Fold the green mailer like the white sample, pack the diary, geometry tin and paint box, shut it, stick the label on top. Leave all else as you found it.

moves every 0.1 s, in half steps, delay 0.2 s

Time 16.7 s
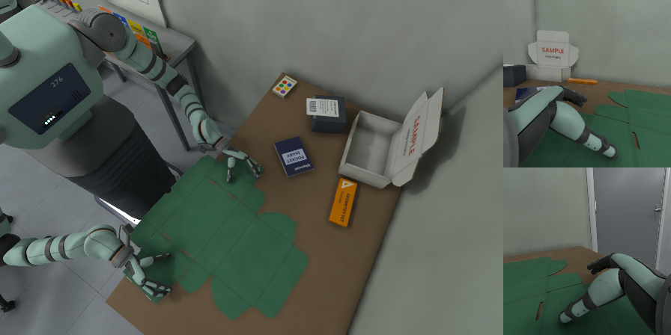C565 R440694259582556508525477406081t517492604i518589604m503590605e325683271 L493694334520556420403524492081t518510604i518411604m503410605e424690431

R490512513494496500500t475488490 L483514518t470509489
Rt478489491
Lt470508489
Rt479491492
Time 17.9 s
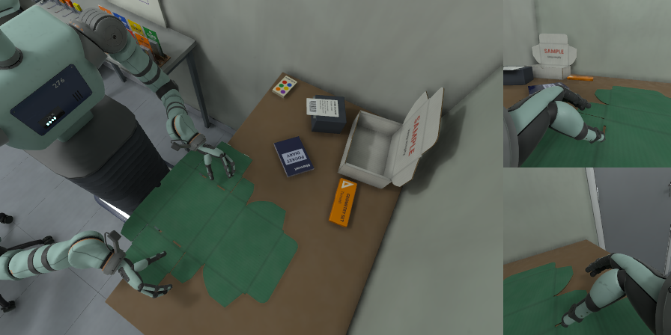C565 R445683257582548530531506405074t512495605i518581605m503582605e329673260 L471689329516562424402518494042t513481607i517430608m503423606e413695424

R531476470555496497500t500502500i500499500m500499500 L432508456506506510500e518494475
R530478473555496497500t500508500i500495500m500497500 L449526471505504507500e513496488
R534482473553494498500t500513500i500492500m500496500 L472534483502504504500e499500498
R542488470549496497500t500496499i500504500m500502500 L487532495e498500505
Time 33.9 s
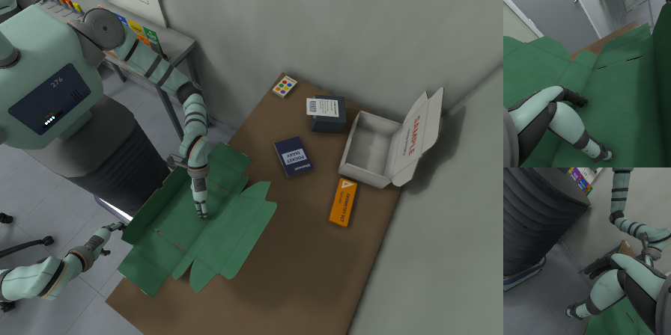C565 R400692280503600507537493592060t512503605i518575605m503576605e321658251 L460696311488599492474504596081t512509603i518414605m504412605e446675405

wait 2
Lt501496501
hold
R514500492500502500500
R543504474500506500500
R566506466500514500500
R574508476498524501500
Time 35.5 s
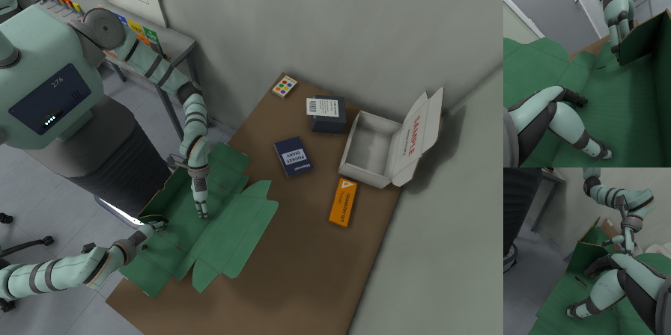C565 R427694287504600506559493581059t512503605i517574606m503576605e343665256 L460696311489599493474504596081t513508603i518414605m502411605e446675405

R503500490i501502499
R513500452 Lm500501501
R507498426i501502500 Lt501497501
R484498418500498500500
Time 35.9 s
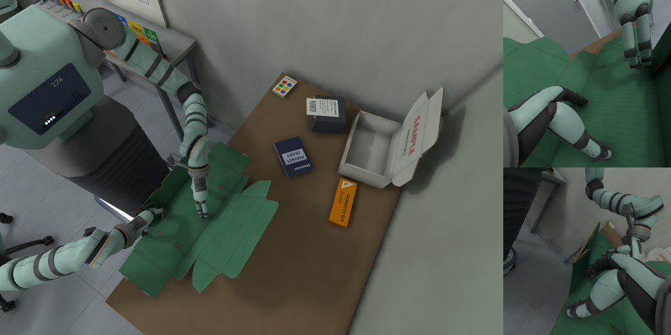C565 R426694290504600506559492581060t512503605i518576605m503576605e343665255 L460696311489599493474504596081t513507603i518414605m503411605e446675405

R468496420i500499500
R468488420498504501500 Lm500501501
R485486420498514501500i500499500
R512492419500524500500e502492495
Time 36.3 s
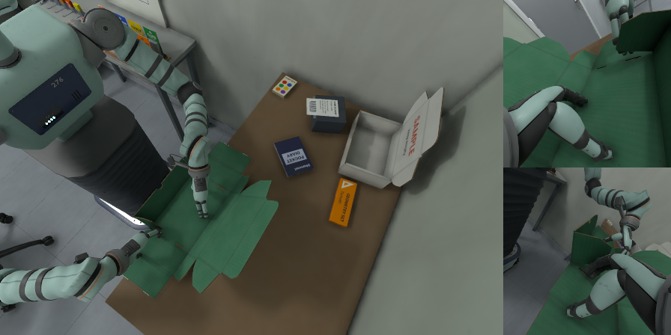C565 R422694272504600507558492581060t512503605i518576605m503576605e337660251 L461696311489599493473504596081t513508603i518414605m503411605e446675405

R533496417500530500500e522498500
R543496420498534501500 Lm500502500
R550498426498532501500
R562498436498526501500
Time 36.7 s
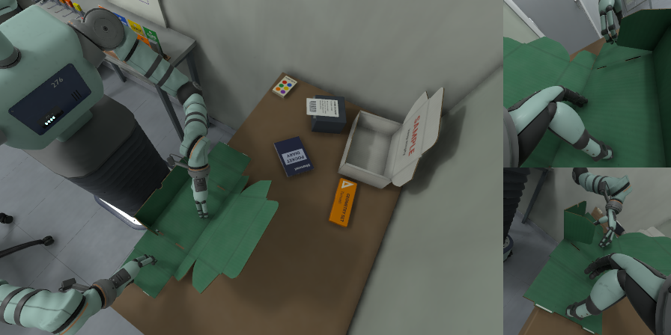C565 R426692254505600506572492569060t512503605i518576605m503576605e340658250 L461696311489599493473504596081t513508603i518414605m503411605e446675405

R573498451498520501500
R581498465497518499500 Lm500502501
R578498494497516499500
R562498542
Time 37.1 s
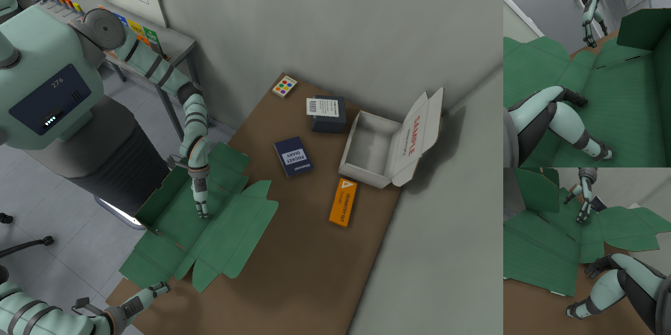C565 R439692240505600505584493554060t512503605i518576605m503576605e355655252 L461696311488599493473503596081t513508603i518414605m503411605e447675405

R530498568 Lm500502502
R479500565499496498500
R444506558499490498500
R435510559500480500500
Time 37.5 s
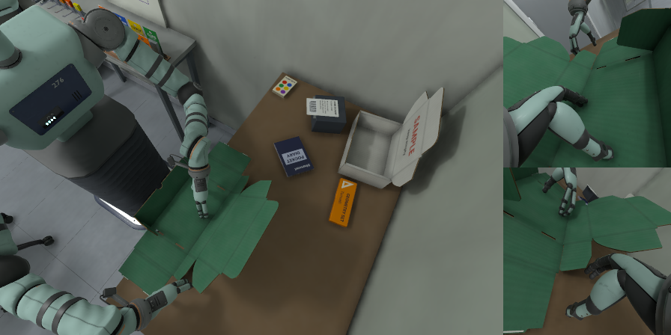C565 R449692249506600504586493550060t512503605i518576605m503576605e356657254 L461696311488599493473504596081t513508603i518414605m503411605e447675405

R448510564501474502500
R470504575501474502500
R496500580501478502500
R525498576502486499500
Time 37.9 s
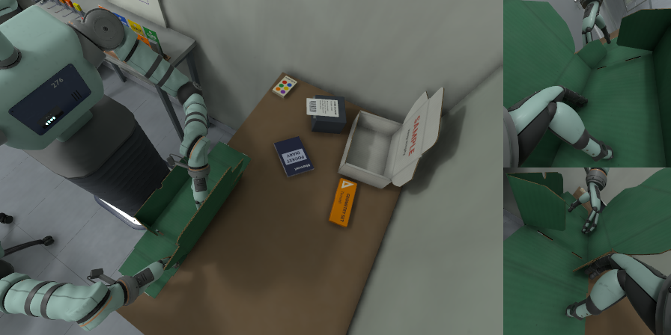C565 R437694262506600504578493562060t512503605i518576605m503576605e346661253 L461696311489599493473504596081t513508603i518414605m503411605e446675405

R549498562502494499500m501500500
R569498537 Lm501503501
R565498517
R533500506m500501500
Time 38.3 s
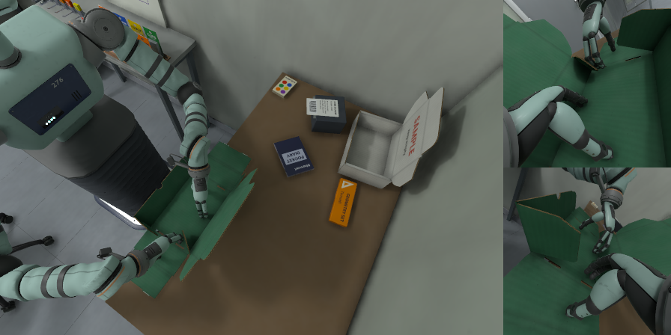C565 R444694277505600505572492569059t512503605i518576605m503575605e357662257 L461696311489599493473504596081t513508603i518414605m503411605e446675405

R490498497
R450496488
R430498472m499502500 Lt499497500
R436498448500502500500
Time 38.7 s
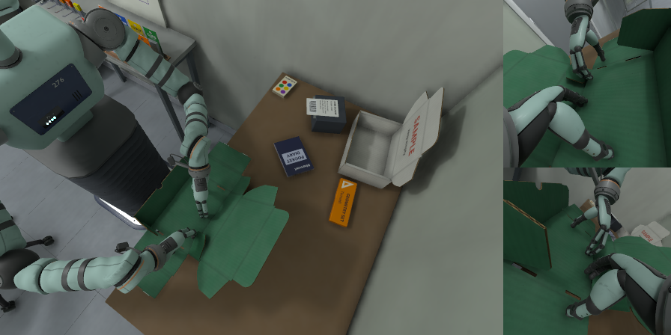C565 R447694277505600505572492569060t512503605i518576605m504575605e356662257 L461696311488599493473504596081t514508603i518414605m504412605e446675405

R443494435m499500500 Lm500503500
R441490435501496502500m500499500
R450488451501492502500
R476492478 Lm500504501
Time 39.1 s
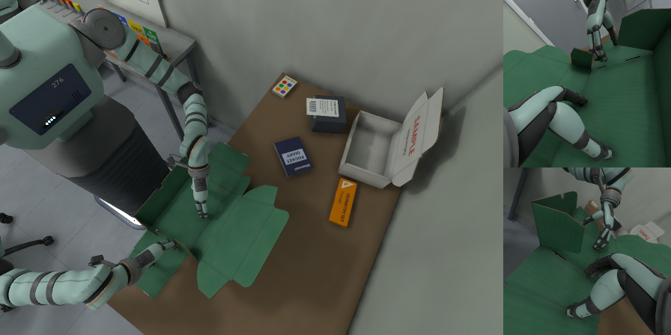C565 R433693266506600505573492568060t512503605i518576605m503576605e342660252 L461696311488599493473504596081t513508603i518414605m504411605e446675405

R494496496
Lt500496501
hold
Lm500504502
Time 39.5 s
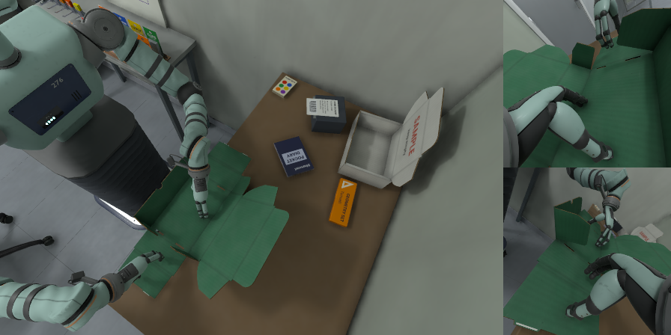C565 R428692261505600506571492570060t512503605i518576605m503576605e340658250 L461696311488599493473504596081t513508603i518414605m503411605e447675405

Lm500504502
hold
R490500502493498492500e483514507
R462502507481496473500
R437502510471494460500
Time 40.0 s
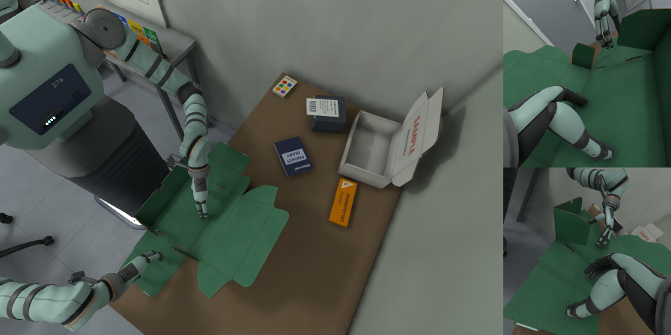C565 R427692261507600503570492571060t512503605i518576605m503576605e338659251 L461696311489599493473504596081t513508603i518414605m503412605e446675405

R429502512466494453500
R432502513468492453500
R434504512466492453500e386548570
R433506510466494453500e390550590
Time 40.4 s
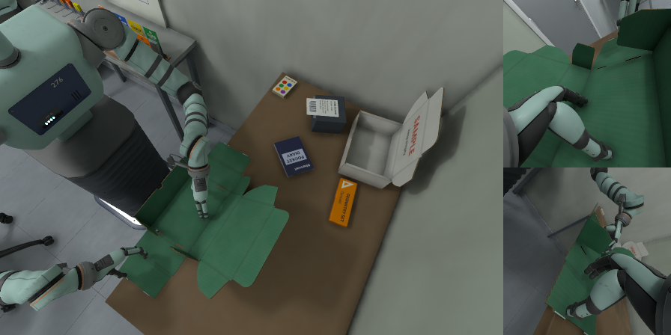C565 R413693263540590482563488577060t512503605i518576605m503576605e312667258 L460696311489599493473504596081t513508603i518414605m503411605e446675405

R433506510466494453500e396544605
R435508509466492453500e411538614
R442516506466492453500e431534621 Lm501505501
R460532501470496458500
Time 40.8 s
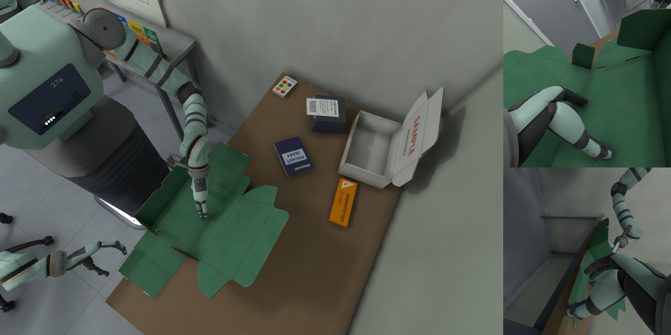C565 R399693265570562464554488583060t512503605i518576605m503576605e290677281 L460696311489599493473504596081t513508603i518414605m503411605e446675405

R483556494480498472500
R506566489488498486500
R529548482
R542526476497500499500
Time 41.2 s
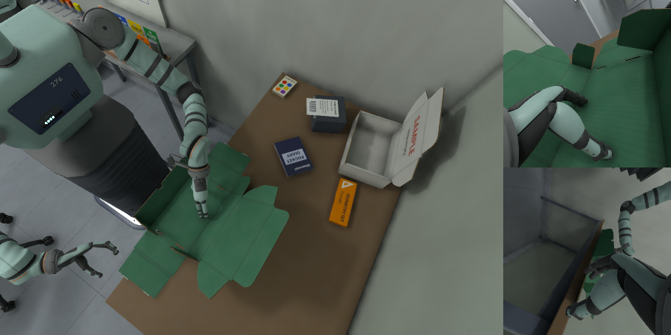C565 R395703264582538458549490587060t512503605i518576605m503576605e288685299 L461696311489599493473504596081t513508603i518414605m503411605e446675405

R545508473
R538498478
R520498490
R504498498
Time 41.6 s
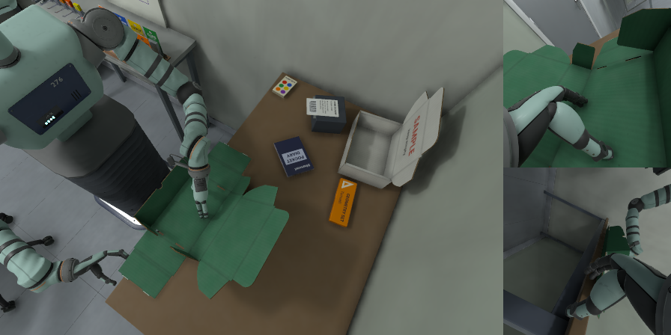C565 R404707258583537458549490587060t512503605i518576605m503576605e297688294 L461696311489599493473504596081t513508603i518414605m504412605e446675405

hold
Lt499496500
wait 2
Lt499496501
hold
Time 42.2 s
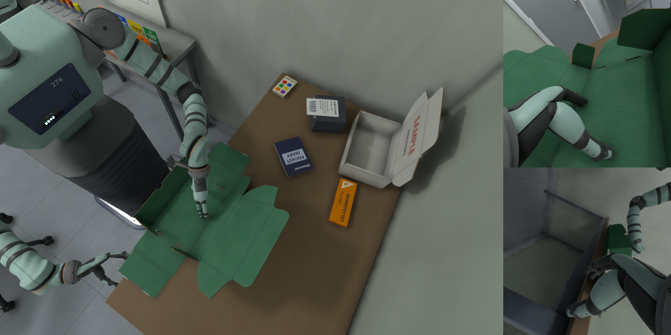C565 R404707258582538458549490587060t512503605i518576605m503576605e297688294 L461696311489599493473504596081t513508602i518414605m504412605e446675405

R498500501
hold
R501498502
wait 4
R498460496501498502500
R501422493503496503500
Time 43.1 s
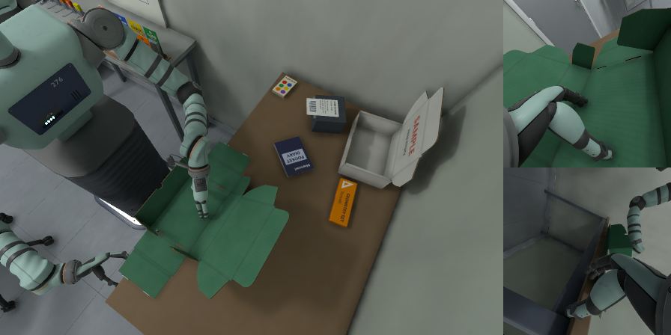C565 R404707258582538458549490587060t512503605i518576605m503576605e297688294 L461696311489599493473504596081t513508603i518414605m503412605e446675405

R512412493506496504500 Lm500506502
R524414495509494505500
R531414507509492507500
R532418521510490509500
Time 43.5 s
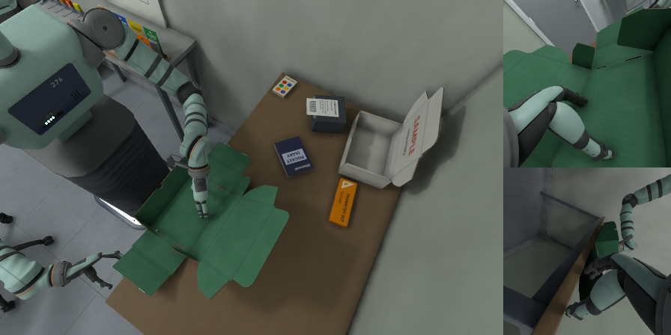C565 R406692257582541461547489588060t512503605i518576605m504575605e296680281 L461696311489599493473504596081t513508603i518414605m503412605e446675405

R539428536513490510500e534466436
R543440547515488511500e548472444
R548452554516488513500e557474449
R554460558516488513500 Lm501505501
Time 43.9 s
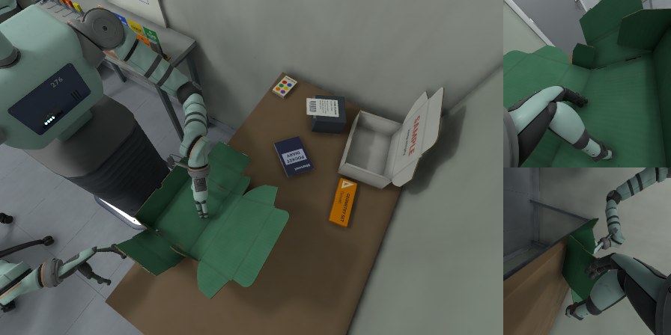C565 R414676262582550471541485590060t512503605i518576605m504575605e303672266 L460696311489599492473504596081t513508603i518414605m503412606e446675405

R557470561515488511500m500501500
R556480557513488510500
R535490538509492507500
R507496508
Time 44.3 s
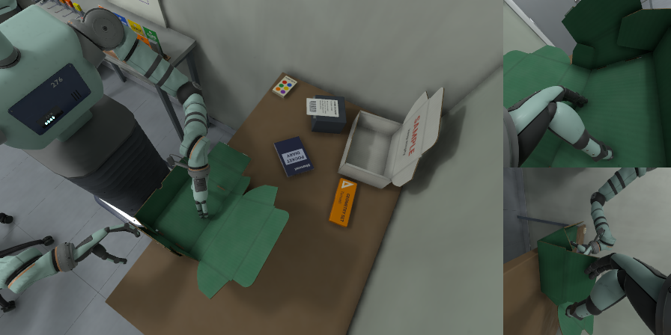C565 R425669275578560485535478591059t512503605i518576605m503575605e318668257 L461696311489599493473504596081t513508603i518414605m503412605e446675405

R477502464
R456508429m500501500e453492502
R448514415e451494507
R449518413e458494508
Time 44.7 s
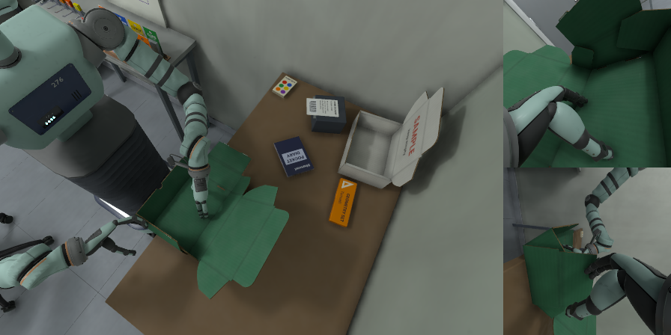C565 R425669273577562488533476591060t512503605i518576605m503576605e314667257 L461696311489599493473504596081t513508603i518414605m504412605e446675405

R449520413e464496508
R452522420
R471516451
R491504484
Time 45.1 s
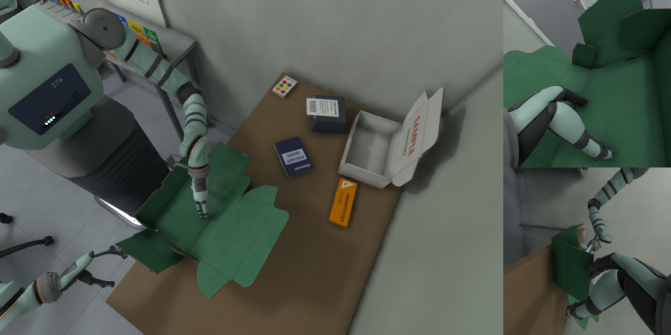C565 R413673254578562489533475591060t512503605i518576605m503576605e306666259 L461696311489599493473504596081t513508603i518414605m503412605e447675405

Lm501505501
hold
hold
R500498500
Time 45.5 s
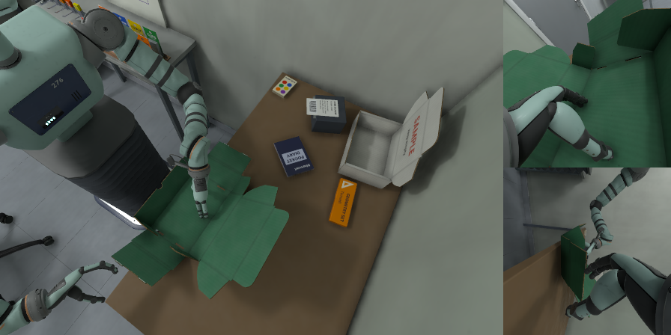C565 R411674250578562488533476591060t512503605i518576605m503576605e306666259 L461696311489599493473504596081t513508603i518414605m504412605e446675405

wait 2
L497472503t499490503i500501500m500506500
R502492504 L498430505501502502500t500488502i500507500m500509500
R505452507 L503408514500508500500t500496501i500507501m500501500e530462494
R508418514500500504500 L504412526498516496500t501487500i500505501m500501500
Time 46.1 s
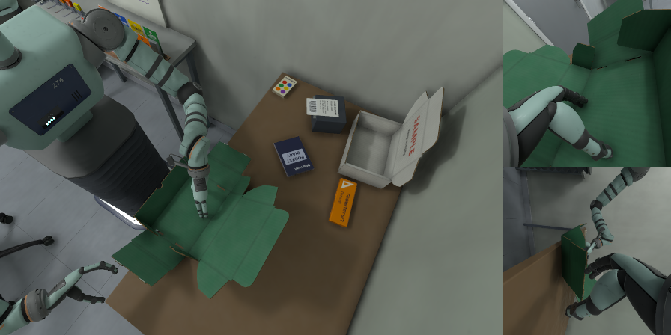C565 R411674249577562488533476591060t512503605i518576605m503576605e305666259 L460692311488599493473503596074t512503605i517416606m504416605e449672405

R520426528504502526500 L508426540496528495500t500501499i500498499m500502500
R535454538508504546500 L511440549498538494500t500500499i500500499m500505500
R545472542510506556500 L516446554497540493500m500505500
R547480546511506558500 L516446556497542493500i500502500m500504500
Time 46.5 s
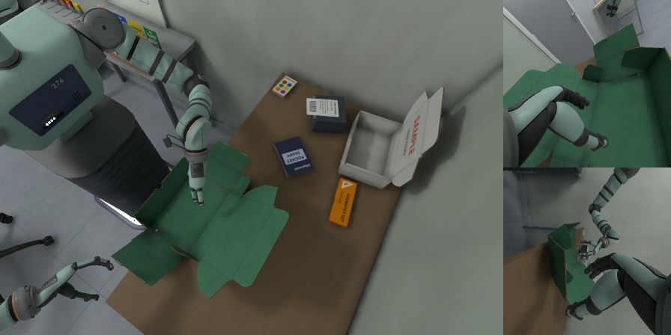C565 R414661254568572489537478590060t512503605i518576605m503576605e311649248 L462674317490599494489505599063t513495605i517421606m504419605e456664409

R545482546508508557500 L516446556497542493500t500497500i500501500m500501500
R546486548507508555500 L514448555497542493500t500486500i500508501m500504500e518468523
R549496558507504543500 L505458561498540494500t500501500i500503500m500501500e512476525
R554506569504502526500 L496474564500538494500t500504500
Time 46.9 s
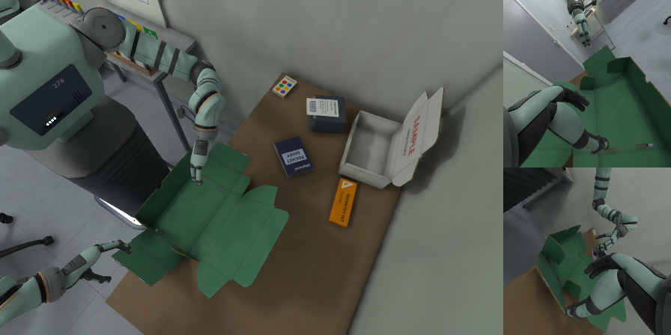C565 R424658263530595492549491587060t512503605i518576605m503576605e334633242 L466663329495600493521508597060t513496604i517422606m504424605e461656416

R556520579503502512500 L479502571500532496500
R556530583 L463528580500526500500
R554534586 L453540582501524502500e472534568
R554536586 L452544578501522502500e466534564
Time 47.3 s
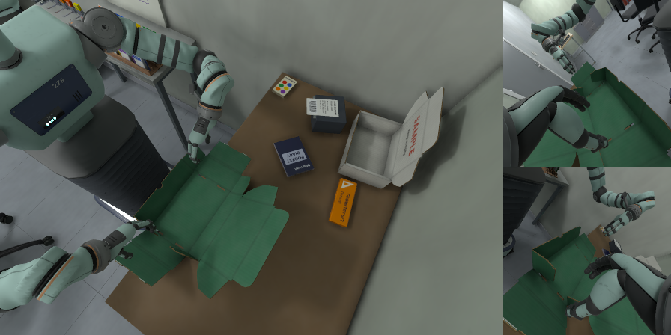C565 R435662278512599495552498585060t512503605i518576605m503576605e353635245 L463660343497600493546507588059t513496604i517425606m504425605e460656428

R552542580 L454546577501522502500e462530565
R546552570 L455548575503522501500e458528562
R529568544 L463562558503518501500
R511580521 L476578538501512502500
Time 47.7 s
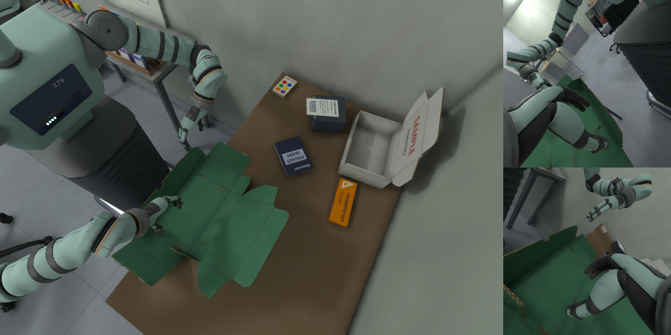C565 R447671296512599495552498586060t512503605i518576605m503576605e367642252 L453670361496600493560508579059t513497604i517425606m504425605e452664443

R502586506 L496588512
R498582501 L512584493e464548480
R497556499 L511552491502500499500e481532480
R497528499 Le495510489
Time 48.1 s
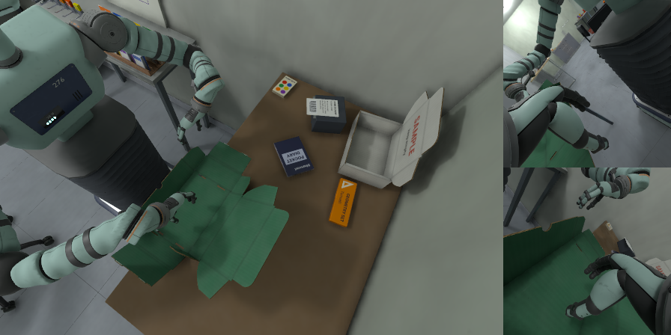C565 R451690301512599495552498586060t512503605i518576605m503576605e367653257 L451688367495600494566508575059t513497604i517425606m504425605e441674445

R496516502 L498498501
R496514502
R497516499t502501500
hold
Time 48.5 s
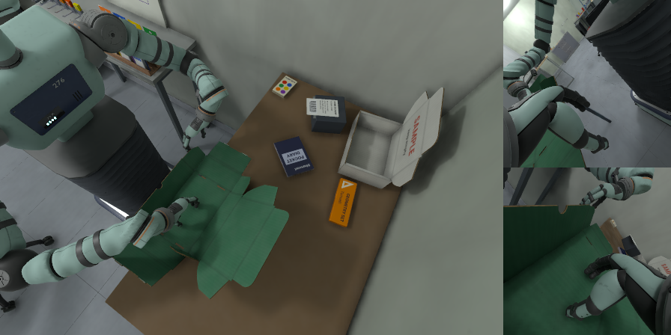C565 R450696301513599495552498586061t511502605i518576605m503576605e366655258 L452692366495600494566507575059t513497604i517425606m504425605e441675444

Rt503503500i500498500m500499500
Rt503508501i499495501m500497500
Rt503509501i499494501
Rt503507501i499495501
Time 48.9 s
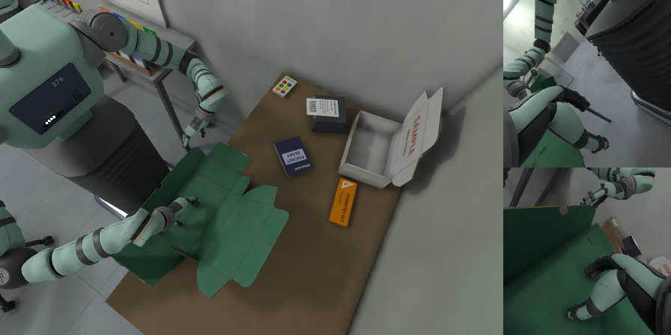C565 R450696301513599494552498586062t510502604i518576605m503576605e367655258 L452692366495600495566507575059t513497604i517425606m504425605e441675444

Rt503505500i499496500 L501498497
hold
Ri499497500m500501500 L501498497
Rt503504501
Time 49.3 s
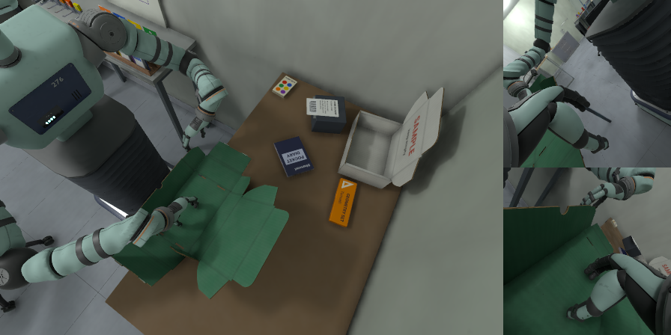C565 R450696301513599495552498586060t510502604i518576605m503573605e367655258 L452693366495600495566507575059t513497604i517425606m504425605e441675444

Ri500498500
Rt503503501m500501500
Ri500499500 L517500489500498500500
L546502470500496500500
Rt502502500 L561504454500488500500
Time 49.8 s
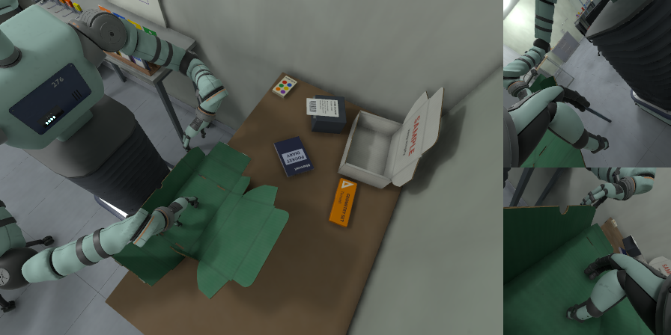C565 R450696301513599494552498586061t510502604i518575605m503574605e367655258 L453693366495600495566507575059t513497604i517425606m504425605e441675443

L561506443500478500500e515506442
L544506434502474499500m499500500e507512437
L523502424501474497500
L498498421499480498500
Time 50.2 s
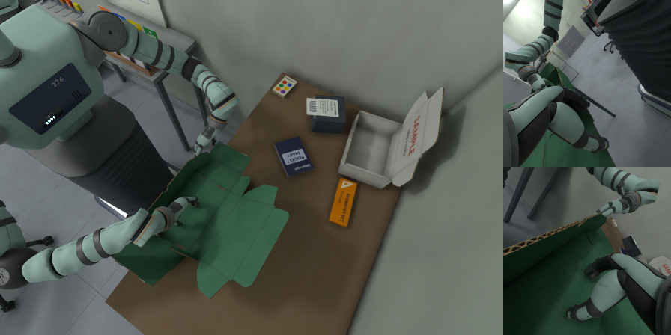C565 R450696301513599495552498586061t510502604i518576605m503575605e367655258 L465694355495600494557508582060t513497604i517425606m504425605e446675430

L472496425499490498500
L448496441499496498500
L430498466m500499500e475524482
L438498486i501498499
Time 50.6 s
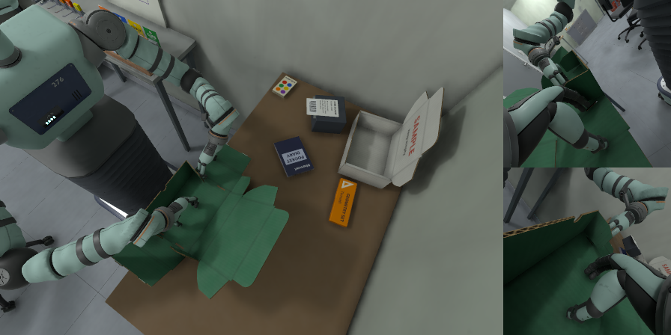C565 R450696301513599495552498586061t510502604i518576605m503575605e367655258 L462694339496600494547507588059t513497604i517426606m503425605e445677420

Rm500501500 L470498495
L512498504
L555498512
L570498530i500499500
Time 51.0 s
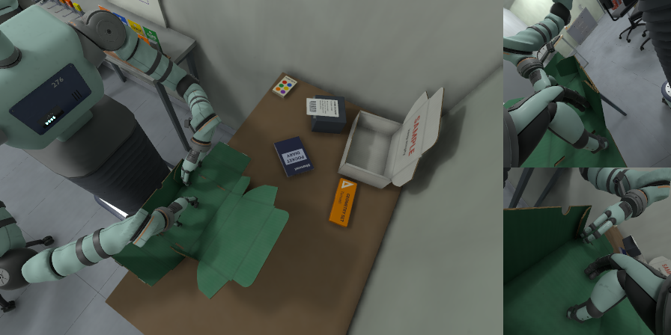C565 R450696301513599494552498586061t510502604i518576605m503575605e367655258 L453694336497600494547507588060t513497604i518425605m503424605e442680419

L562498552500502500500e516484528
L555494566i500500501e511486539
L557488565500494500500e512482540
L569486547502484499500i500501500e514480524
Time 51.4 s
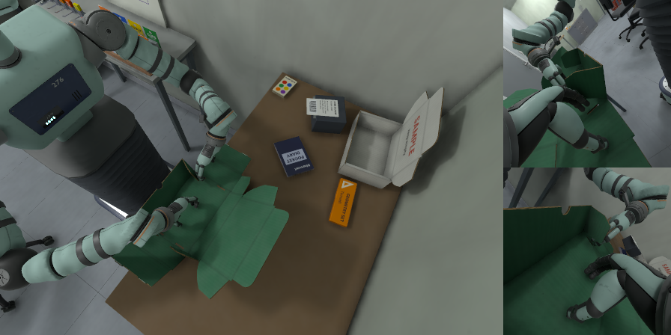C565 R450696301513599494552498586061t510502604i518576605m503575605e367655258 L467694345496600493548507588061t513497604i518423605m503424605e446676425

L583492522502474499500
L590496504500468500500
L594496498500466500500
L592498486501470497500
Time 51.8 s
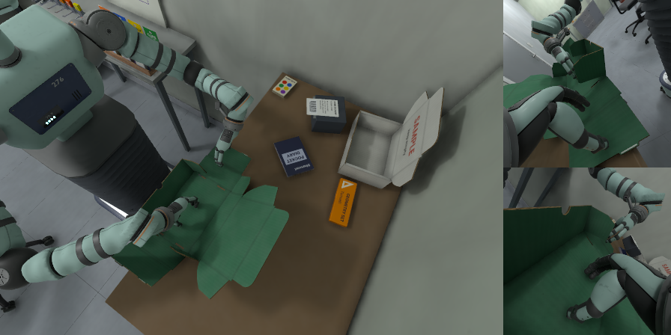C565 R450696301513599494552498586061t510502604i518576605m503575605e367655258 L483692353497600493534508594060t513497604i518424605m503424605e450672427

L589498470501476497500
L583498455501480497500
L575498446501482497500
L554498452501486497500
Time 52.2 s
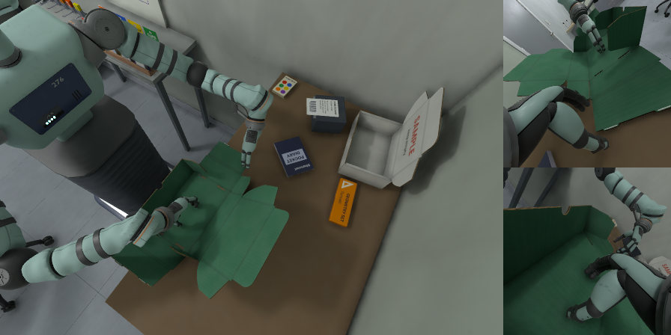C565 R450696301513599494552498586061t510502604i518576605m503575605e366655258 L504692349498600493514508599060t513497604i518424605m503424605e456665416

L524498475501492497500
hold
hold
hold
